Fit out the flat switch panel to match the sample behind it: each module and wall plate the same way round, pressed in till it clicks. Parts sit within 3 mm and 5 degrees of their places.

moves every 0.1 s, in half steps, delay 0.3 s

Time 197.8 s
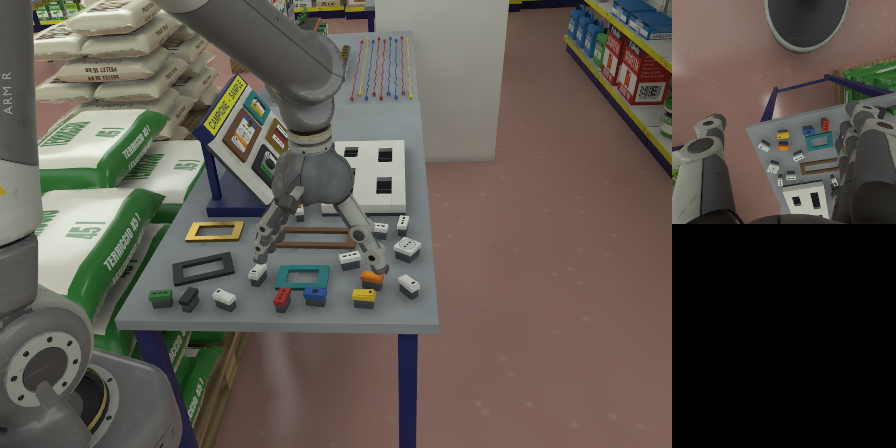C533 R485628426500600500408500538152t500408676i530590678m500590678r470590678e432499368

hold
Ri500503499r500503499
Ri500513494r500513494
Ri500520490r500520490
Ri500528482r500528482
Ri500522485r500522485
Ri500515489r500515489
Ri500507494r500507494
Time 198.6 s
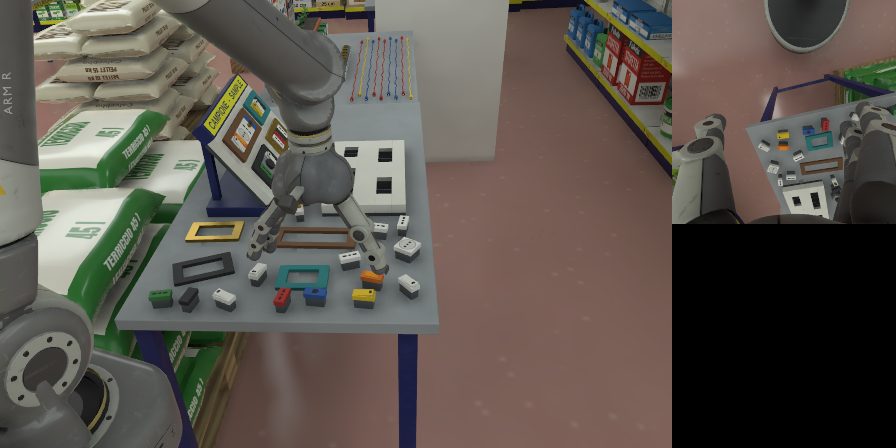C533 R485628426500600500408500538152t500408676i530605671m500590678r470605671e432499368

hold
Rt500501500i500501499m500499500r500501499
R500498500t500509500m500491500
R500494500t500512500m500488500
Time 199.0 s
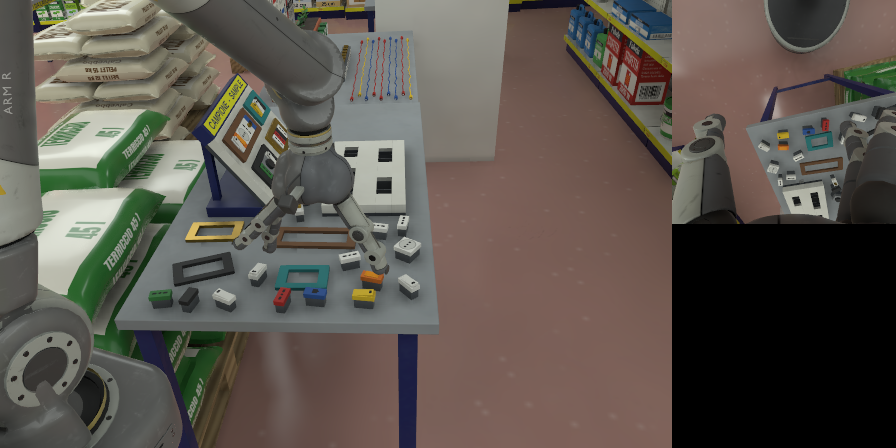C533 R485628426500600500408500538152t500407676i530623659m500590678r470623659e432499368

R500494500t500511500m500489500
R500496500t500509499m500490499
Rt500508499m500489499
Rt500507500m500489500
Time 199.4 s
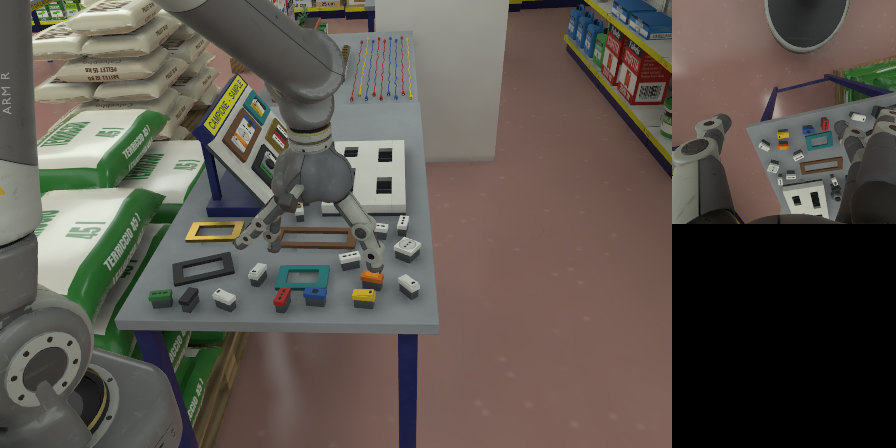C533 R485628426500600500408500538140t500417677i530622659m500580679r470622659e432499368

Rt500506500m500488500
Rt500507500m500488500
Rt500508500m500488500
Rt500508500m500488500
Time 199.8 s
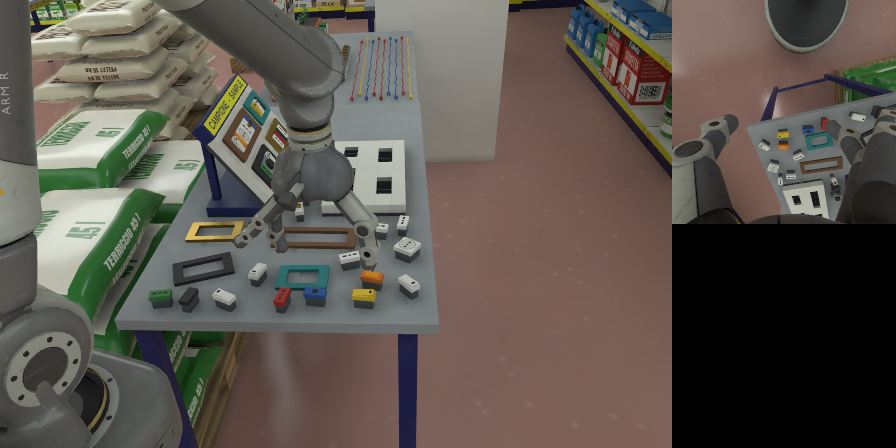C533 R485627426500600500408500538118t500426676i530623659m500567678r470623659e432499367

R500508500t500509500m500488500e500508500
R500524500t500509500m500488500e500522500
R500538500t500509500m500488500e500536500
R500548500t500510500m500495500e501542501
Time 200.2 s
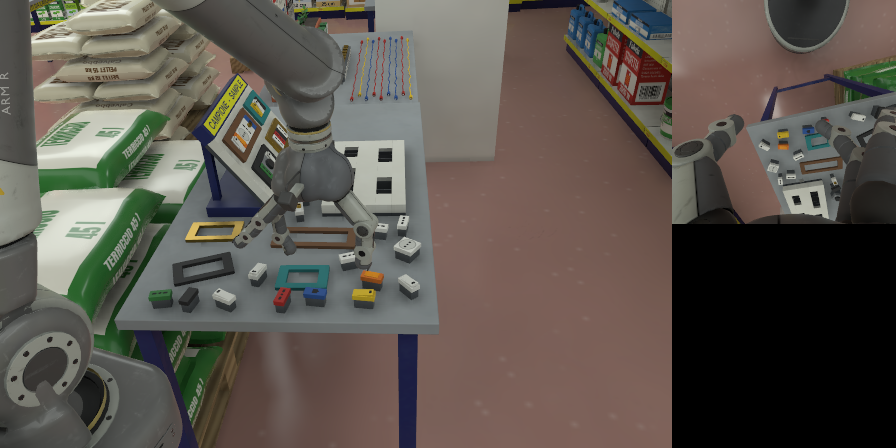C533 R485627426500600500408500538096t500433676i530623659m500553678r470623659e432499367

R500550500t500510500m500495500e503544506
R500544500t500510500m500496500e501540501
R500538500t500511500e499538499
R500536500t500511500e499538499
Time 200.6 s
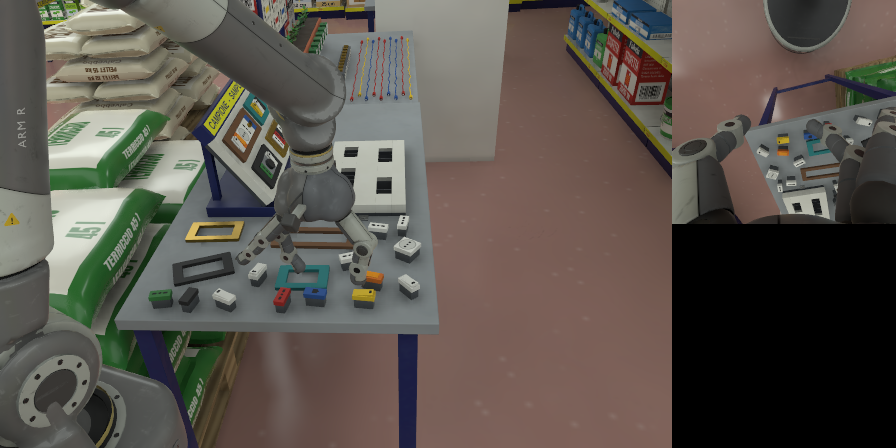C533 R485637426500600500408500538075t500443676i530623659m500542678r470623659e432506368

R500534500t500502499m500495499e497538497
R500526500t500508498i500499501m500485496r500499501e494538492
R500512500t500501500i500502498m500499500r500502498
Rt500509499i500500499m500493499r500500499
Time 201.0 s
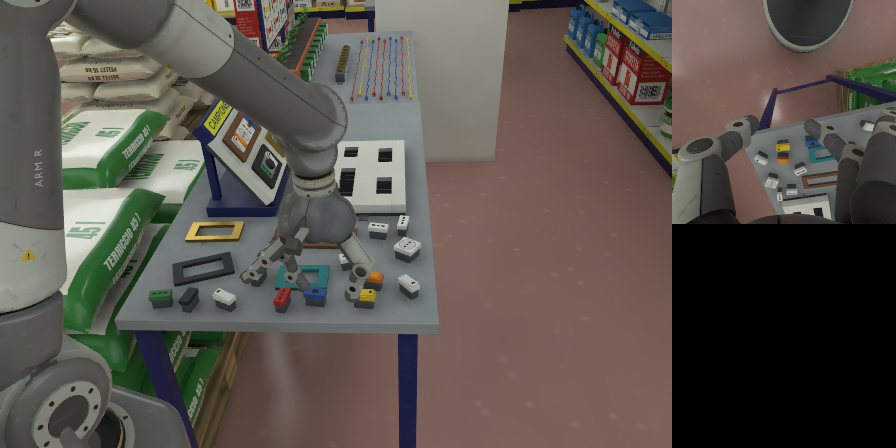C533 R485646426500600500408500538060t500455676i530623659m500538678r470623659e432515368

Rt500503501i500503497m500508502r500503497
Ri500504496m500506501r500504496
Ri500505496r500505496
Ri500505496r500505496 B500500499
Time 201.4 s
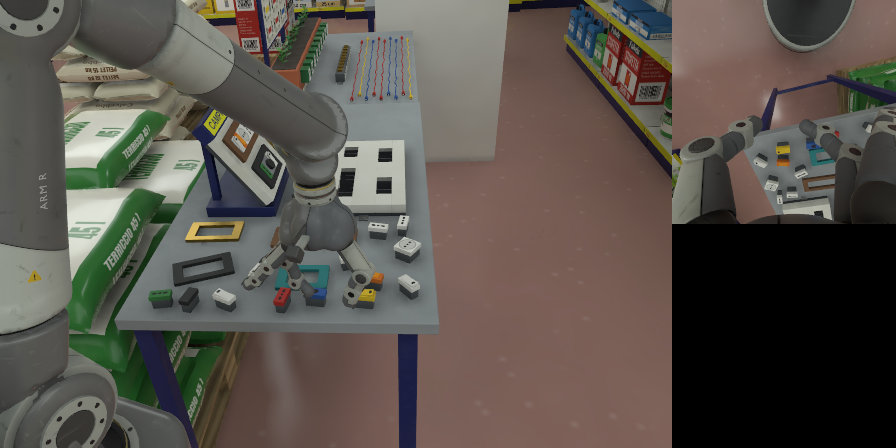C533 R485648426500600500408500538048t500460675i530621661m500531677r470621661e431520367

B500500493
Ri500501499r500501499 B500500481
Ri500501499r500501499 B500500468
R503500497 B500500456
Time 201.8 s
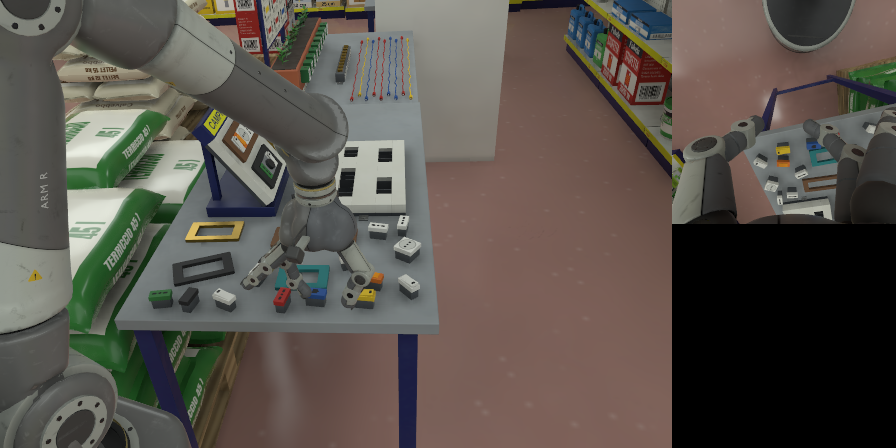C533 R485648426500600500408500539053t500461676i530624658m500537678r470624658e432520368

B500500446
B500500438
B500500432
B500500428
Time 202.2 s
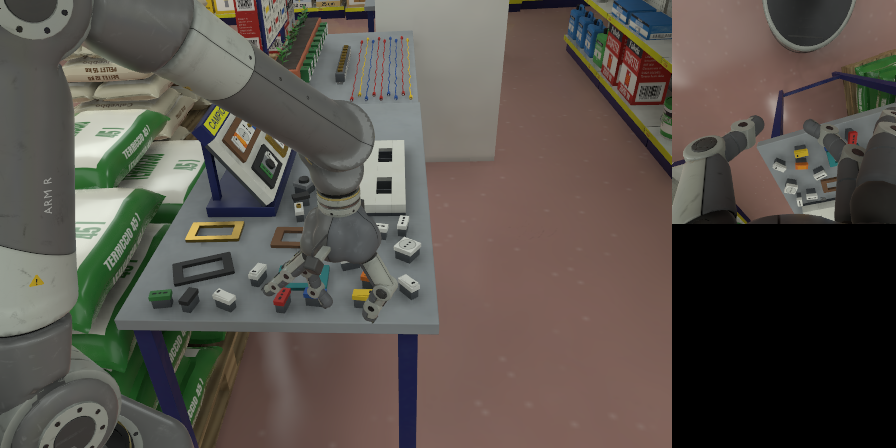C533 R496648416500600500413500549053t500461676i530623658m500537678r470623658e435520365

B500500426
R501500498 B500500428
B500500433
B500500439
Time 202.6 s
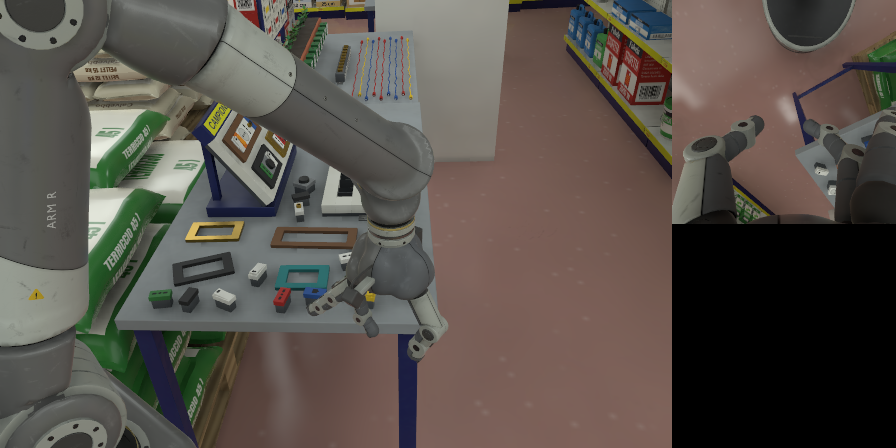C533 R512648396500600500425500566053t500461676i530623658m500537678r470623658e441520359

R499500502 B500500446
B500500457
B500500469
R498500502 B500500482
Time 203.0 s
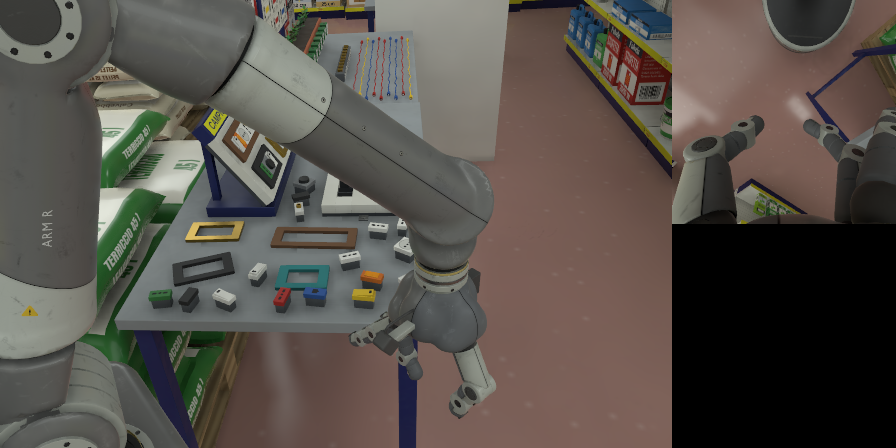C533 R523648374500600500440500580053t500461676i530623658m500537678r470623658e446520352

B501500492
R500500502 B505500493
B512500484
B520500473
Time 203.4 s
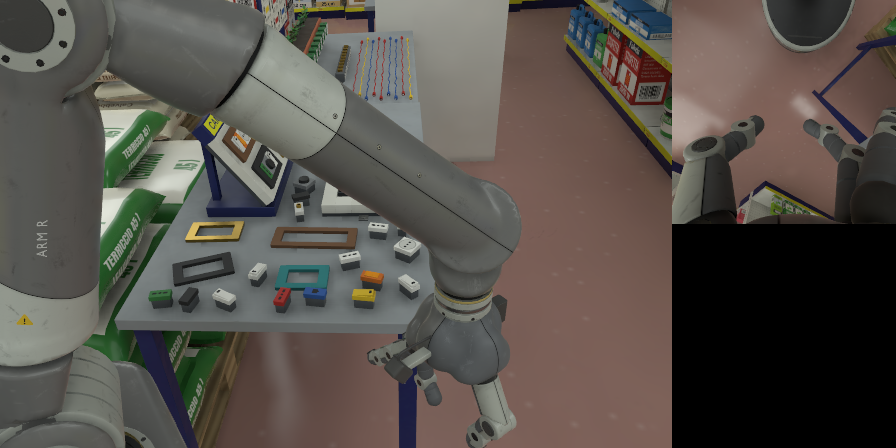C533 R526648365500600500447500585053t500461676i530623658m500537678r470623658e448520348

B527499463
B533499454
R500500498 B539498447
R502500498 B544498439
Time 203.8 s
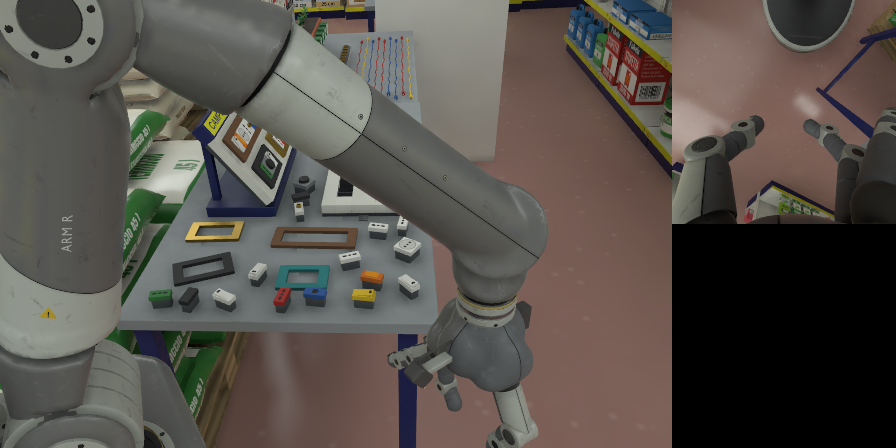C533 R533648361500600500452500588053t500461676i530623658m500537678r470623658e453520349

B548497434
B552496428
B555496426
B556496425
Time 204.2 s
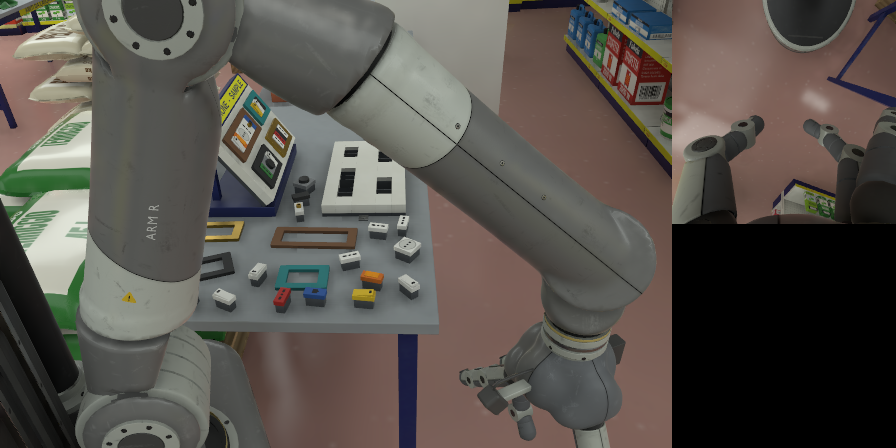C533 R550648350500600500466500594053t500461676i530623658m500537678r470623658e470520350

B556496424
B556496424
R499500498 B554496427
B551496430
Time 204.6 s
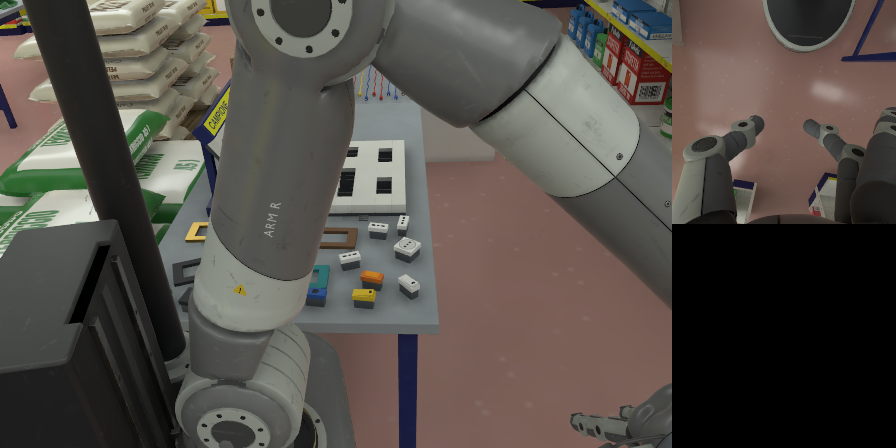C533 R574648324500600500492500600053t500461676i530623658m500537678r470623658e495520346

B548497435
B544497442
B538498448
B532498457
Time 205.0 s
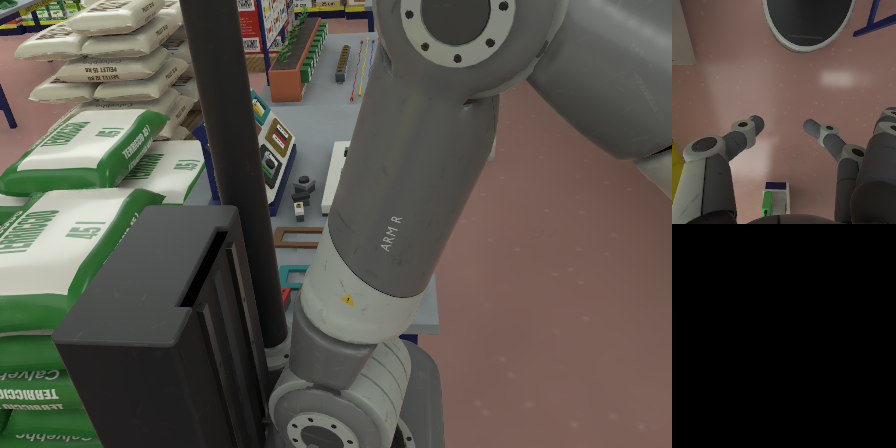C533 R590648297500600500514500599053t500461676i530623658m500537678r470623658e518520336

R497498503 B526498465
B519499476
B511499487
R500498503
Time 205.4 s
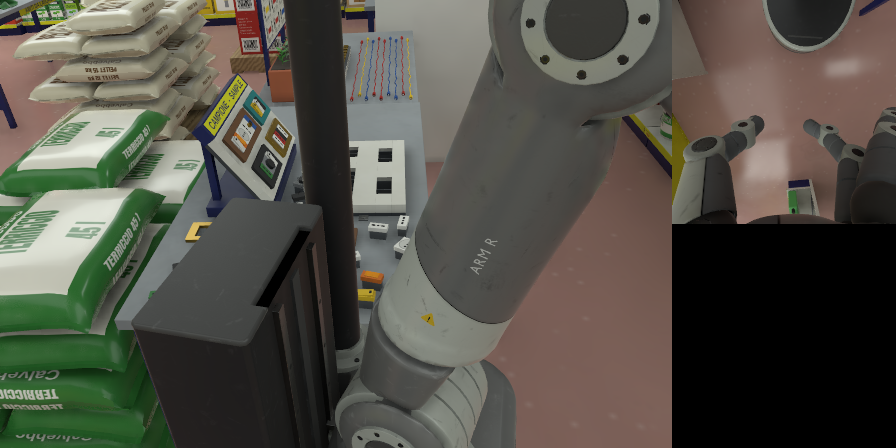C533 R596648277500600500530500596053t500461676i530623658m500537678r470623658e532520326

B502499500
R499500501 B504499504
B508499509
B512499515
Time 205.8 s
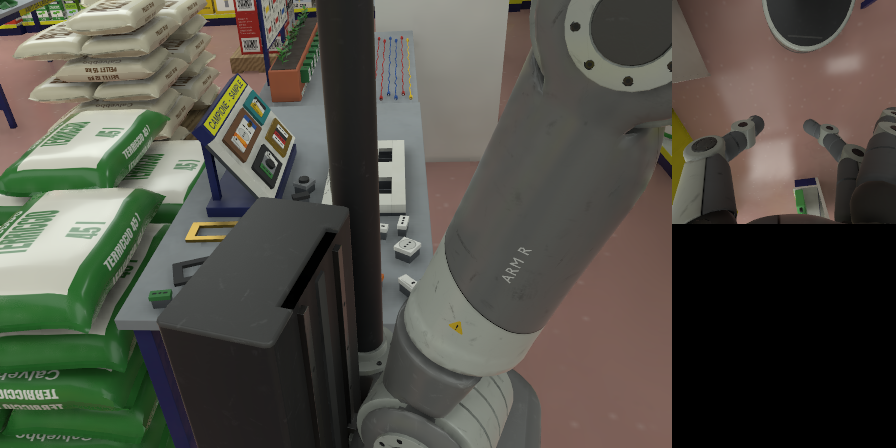C533 R598648273500600500533500595053t500461676i530623658m500537678r470623658e537520323

B515500521
R501500501 B517500527
B521500530
B524500534
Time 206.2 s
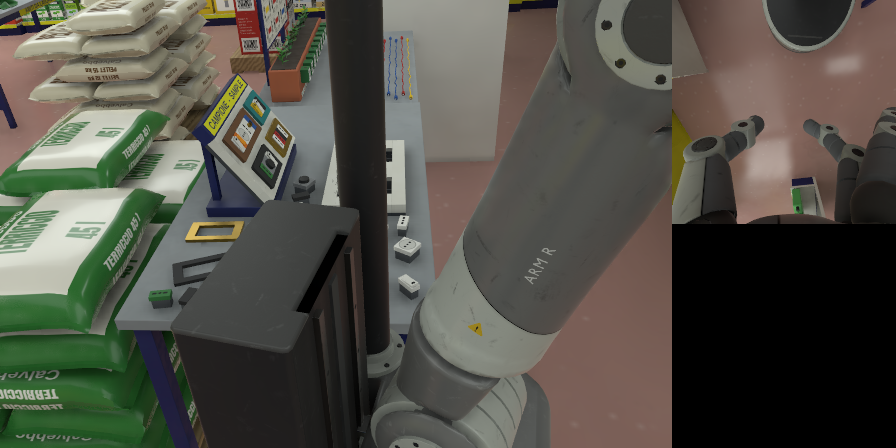C533 R604648275500600500530500595053t500461676i530623658m500537678r470623658e541520323

B527501540
B530501546
R501500502 B533501548
B536502551
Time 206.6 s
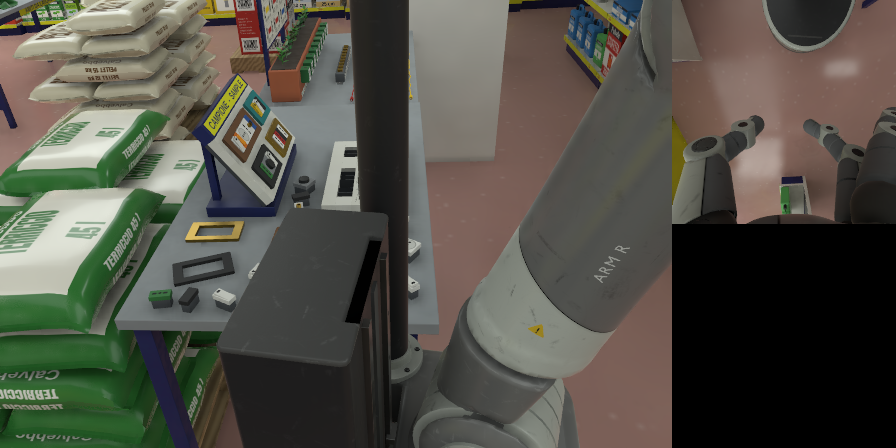C533 R619648281500600500522500598053t500461676i530623658m500537678r470623658e550520323

B539502556
B541502558
R501500502 B544503561
B547503565
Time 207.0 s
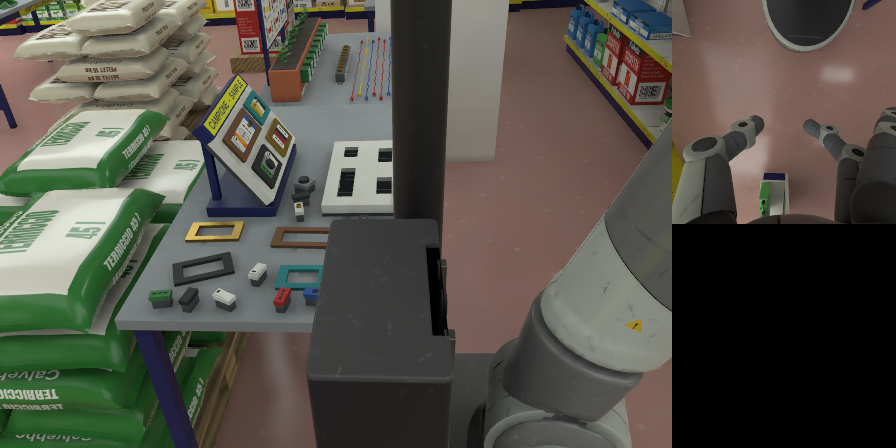C533 R641648294500600500508500600053t500461676i530623658m500537678r470623658e567520326

B549504566
B550504568
B552504569
B554505571
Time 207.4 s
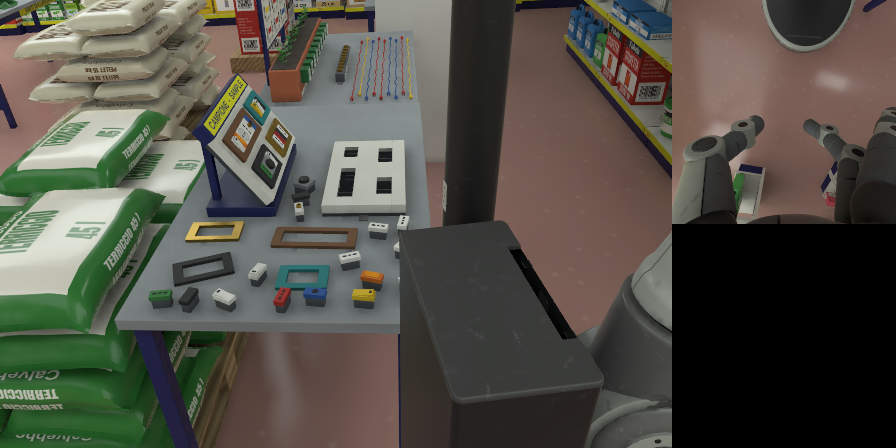C533 R667648316500600500489500599053t500461676i530623658m500537678r470623658e587520334

B557505573
B558505573
B559505575
B560505576
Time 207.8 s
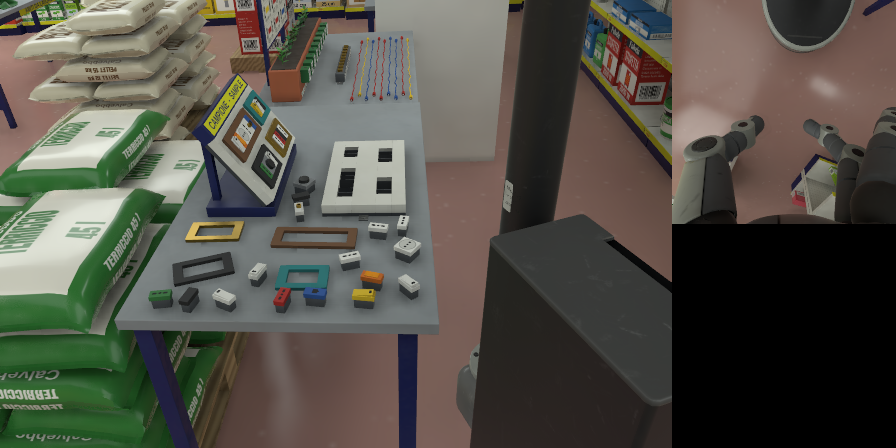C533 R692648348500600500467500594053t500461676i530623658m500537678r470623658e610520347

B562505577
B563506579
B563506581
B564506579
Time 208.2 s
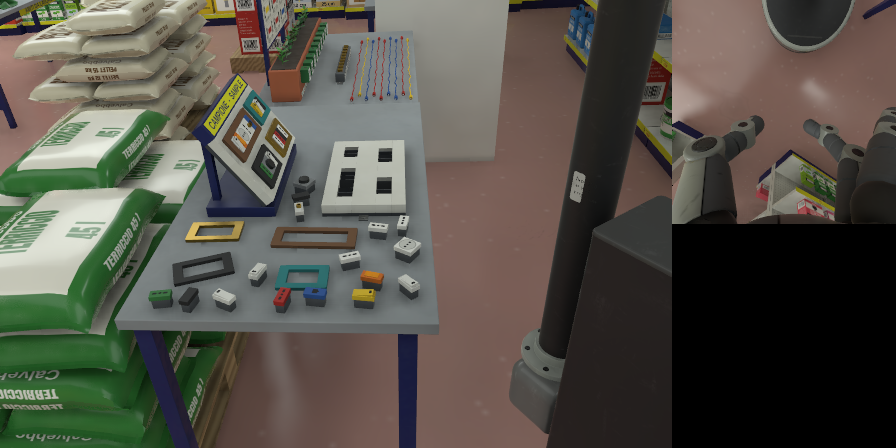C533 R711648388500600500446500584053t500461676i530623658m500537678r470623658e632520368

B565506580
B565506582
B565506582
B565506582
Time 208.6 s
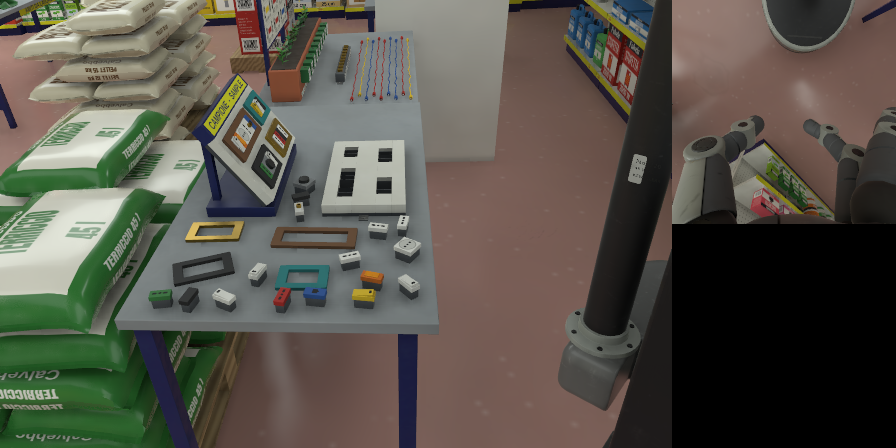C533 R720648436500600500426500567053t500461676i530623658m500537678r470623658e649520395

B564506582
B564506580
B564506580
B563506578
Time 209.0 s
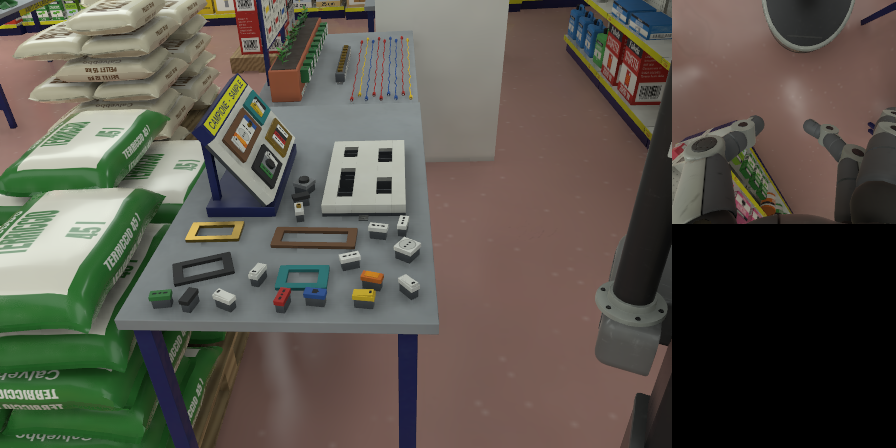C533 R717648485500600500411500545053t500461676i530623658m500537678r470623658e658520427

B562505577
B561505574
B560505574
B559505572
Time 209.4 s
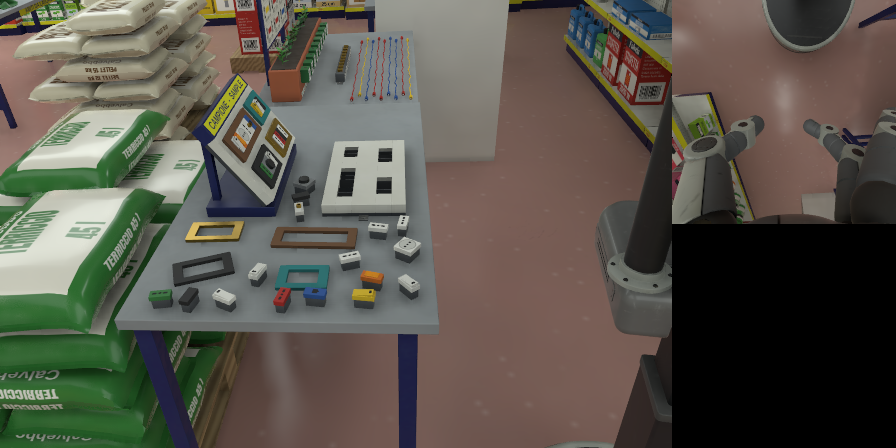C533 R700648531500600500402500520053t500461676i530623658m500537678r470623658e659520459

B557504569
B556504567
B555504567
B552503563
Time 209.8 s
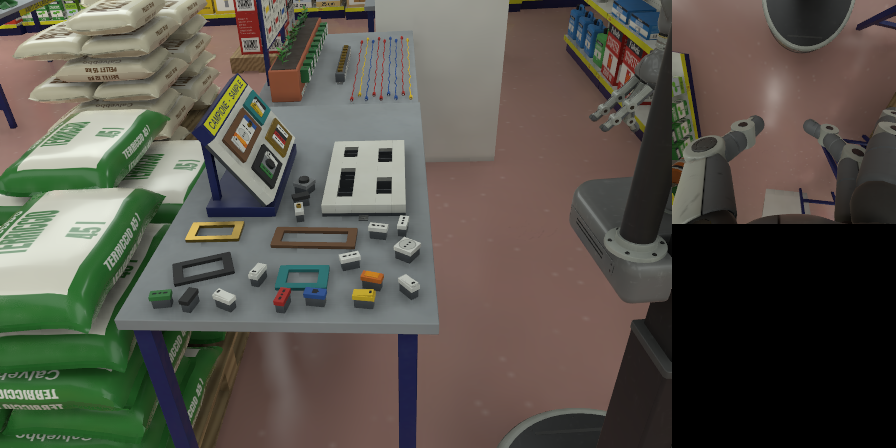C533 R674648568500600500400500495053t500461676i530623658m500537678r470623658e652520489

B550503560
B548503559
B546502556
B544502552
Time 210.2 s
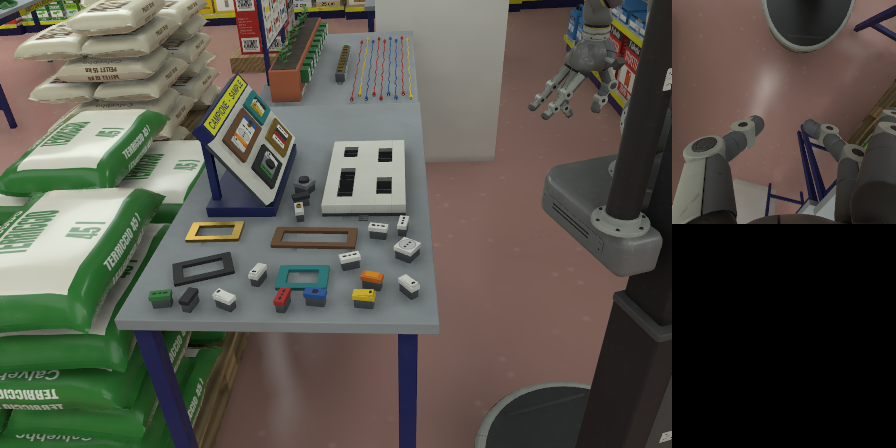C533 R644648596500600500404500474053t500461676i530623658m500537678r470623658e640520514

B542502551
B539502548
B536501544
B534501540
